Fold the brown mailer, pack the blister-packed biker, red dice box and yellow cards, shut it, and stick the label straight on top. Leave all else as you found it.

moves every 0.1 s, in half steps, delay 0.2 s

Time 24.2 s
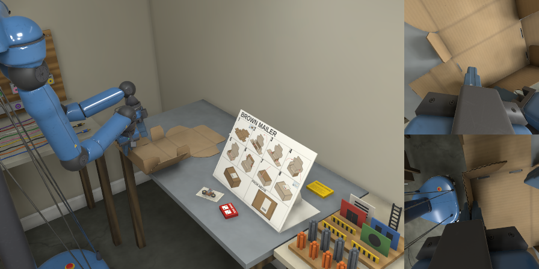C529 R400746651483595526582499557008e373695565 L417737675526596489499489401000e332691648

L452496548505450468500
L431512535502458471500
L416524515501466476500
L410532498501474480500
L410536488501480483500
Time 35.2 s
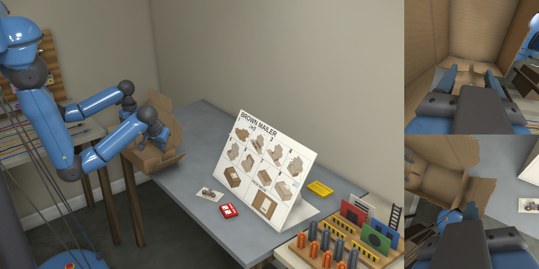C529 R450717605506589545587518454000e378696552 L405736675500600501419501441065e332692647

R551562451480540545500
R534582470483532535500
R516590487485522522500
R505560497491512511500
R502520501
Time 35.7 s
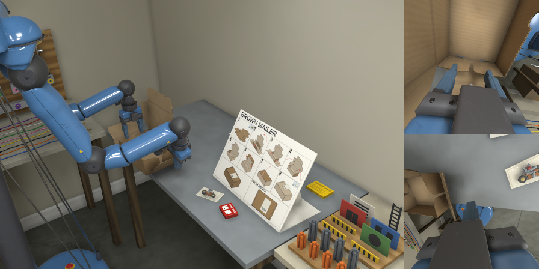C529 R461733595486593533558535426000e393692554 L405736675500600501419500441065e332692647

hold
hold
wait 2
R503500502
hold
R502500504
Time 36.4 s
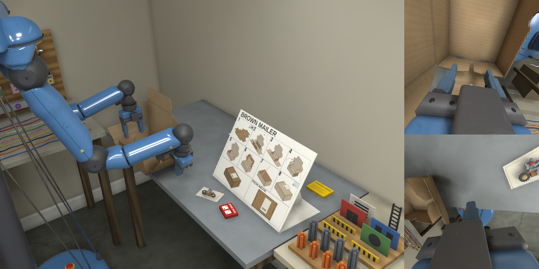C529 R462738594484594531555534424000e395692555 L405736675500600501419501441065e332692647

hold
hold
R483490525500500500510
R468478546500500500520
R470466545
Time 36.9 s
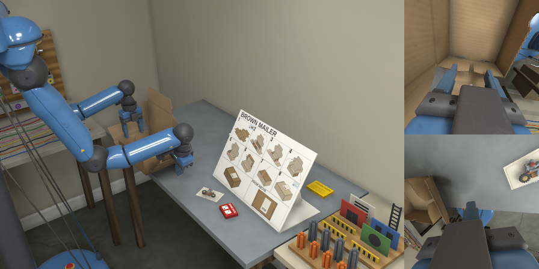C529 R461738595484594531555534424000e394692555 L405736675500600501419500441065e332692647

R477460533500500500540
R479462529
R478466534502500501540
R473474540503500502527
R468482546506500505533 L500512500497500500495
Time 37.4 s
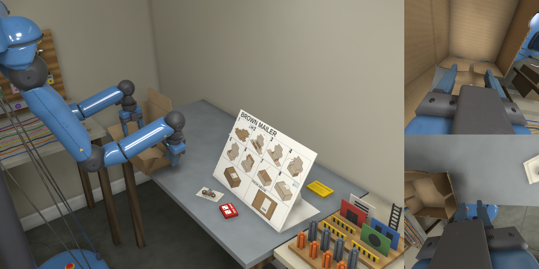C529 R454728606485594531555534424040e391692558 L405736675500600501419500441065e332692647

R470494545509500507500
R472502545511498509514
R470510548511498509500
R465518551511500509497
R463532553509500507500
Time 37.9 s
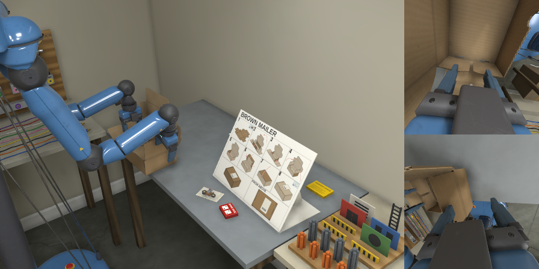C529 R445726618480590538553542427087e389693560 L405736675500600500419500441061e332692647

R465542551508500506483
R468548544
R477550533500500500483
R489554517492500494500
R499552504484500488493
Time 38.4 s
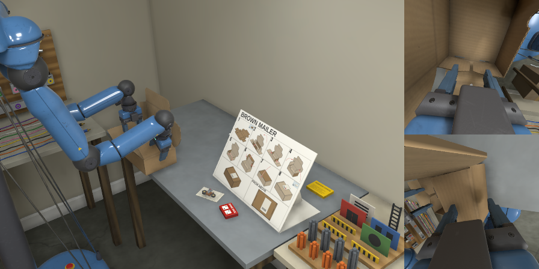C529 R437734630475586544551550430070e385694561 L405736675500600500419500442060e332692647

R504534498484502482500
R508518496485504478490
R508508496483502476492
R510506497483502476492
R510506497486504476495
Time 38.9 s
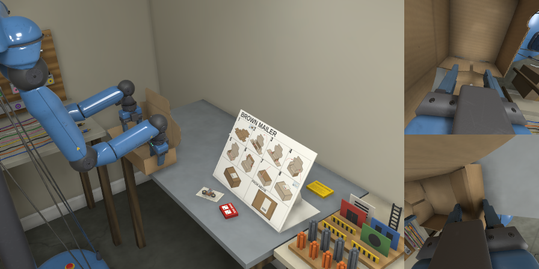C529 R436744631487593534555535424047e382694561 L405736675501600500419500442060e332692647

R510506497487504474492
R510510497493504474500
R510514500500504472489
R509514502504502470500
R510512503504502470500
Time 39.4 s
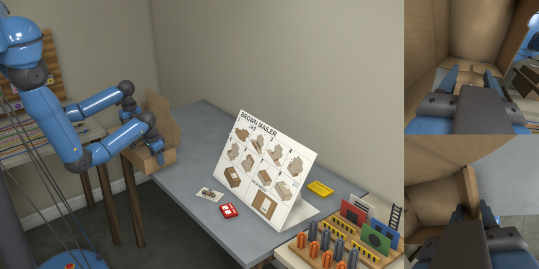C529 R438746631512597523558512419042e375696559 L405736675501600500419500442060e332692647

R510508503507502472500
R508504503509500476500
R506502505509500479500
R506502505508500481487
R508500499504500488500
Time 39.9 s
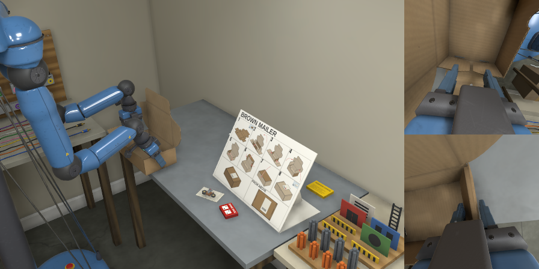C529 R439748632536589528559502419036e368697552 L405736675501600500419500442060e332692647

R508500493502500497476
R507500491
R509500489498500499490
R507502491497502498490
R505504494497502498490
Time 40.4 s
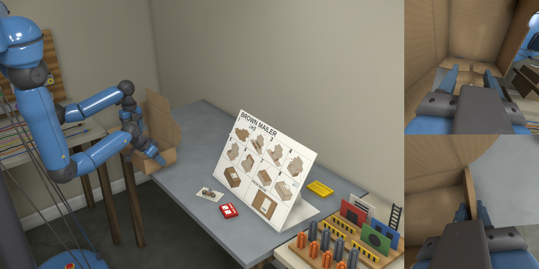C529 R441747631542585533559502419022e366698550 L405736675501600500419500441060e332692647

R502504497496500499491
R504504498496500499491
R504504498496500499492
R504504498497500498492
R504504498498500499492
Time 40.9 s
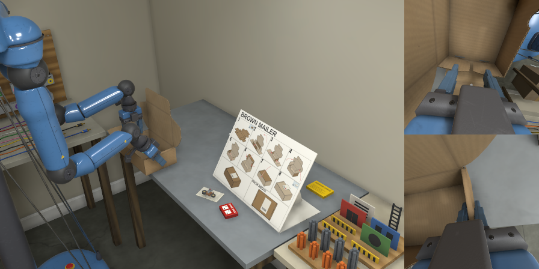C529 R441747630543585532559501419016e366698550 L405736675501600500419500442060e332692647

hold
hold
R501504498 L500462503502500501460
L501422506504496495460
L508430519509484476460
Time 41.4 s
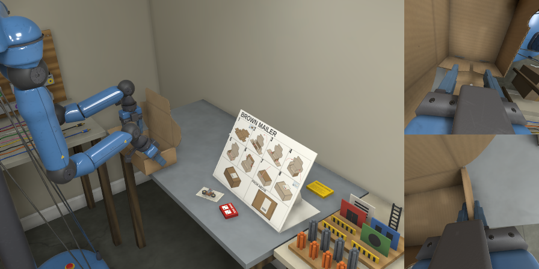C529 R441747630543584532558501419015e366698549 L405736675500600500419500441060e333692647

L509462530514470460500
L507488536514464450500
L505502539512464446460
L497504539508466445463
L490500538503466444500
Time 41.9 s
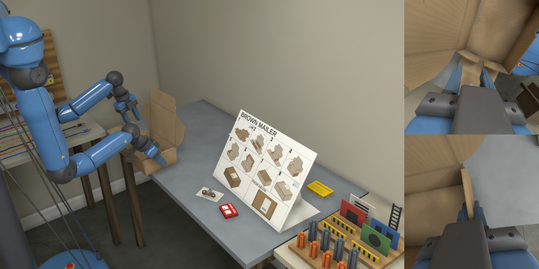C529 R441747630543584532558501419015e366698549 L407724682530595513439530427029e318696642

L476496540495466445500
L463490540484466449500
L451486540470464461500
L442486541457464477500
L442492538449466493500
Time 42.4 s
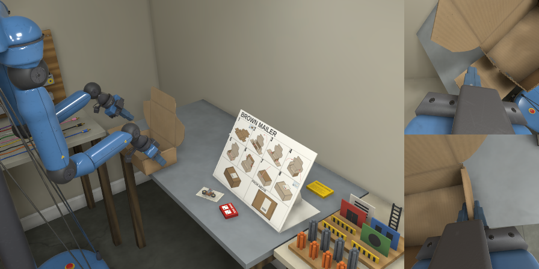C529 R441747630543585532558501419014e366698549 L400722693565572525486543411000e298698632

L448502533445468508500
L455510531447470519500
L461518530448472527500
L466526530448472533500
L472532529450472534500
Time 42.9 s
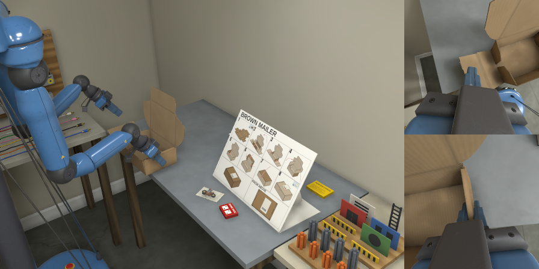C529 R441747630543585532558501419014e366698549 L387722702560579511515502401000e303698636

L477546525453472537500
L484560520457472538500
L493580509468476531500
L500588500481484521500
L502558497491494511500
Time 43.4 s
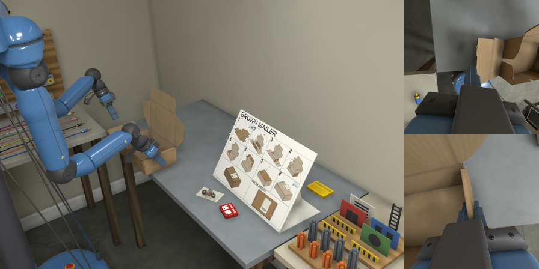C529 R442747630543584532558501419014e366698549 L379733709532593482546468417000e316694655

L500518500498498503500
hold
hold
L517486478
L531470458500500500510
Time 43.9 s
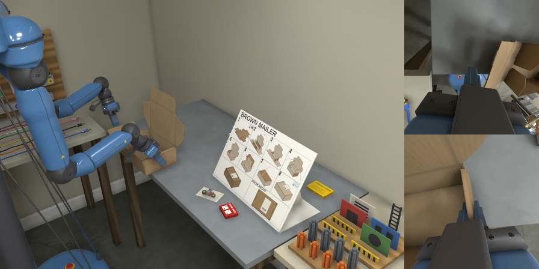C529 R442747630543584532558501419013e366698549 L379745709525594475555465424000e319693658

L531456458500500500507
L526450467500500500520
L524452470
L521454473500500500540
L521460473
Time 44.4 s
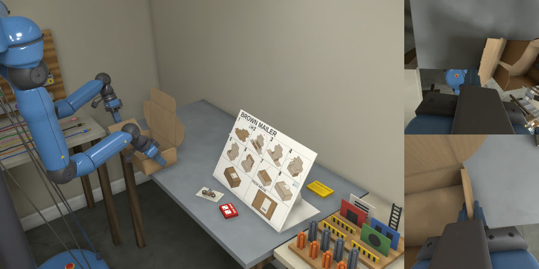C529 R442747630543584532558501419013e366698549 L385736700524594475555466424000e319694655

L523466467498500499536
L528474461495500496500
L532482456494500495528
L532492456489500494500
L531502458488502493515
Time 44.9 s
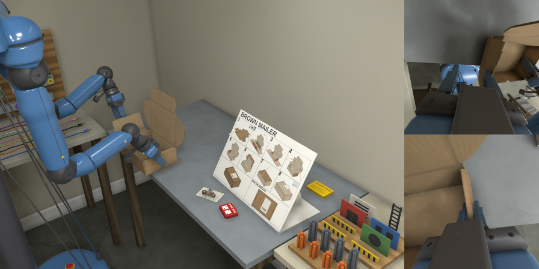C529 R442747630543584532558500419013e366698549 L392726690526593474555464425066e322694653

L533510455489502491500
L537518450489500491496
L538530449491500493500
L537540450492500494483
L532546456
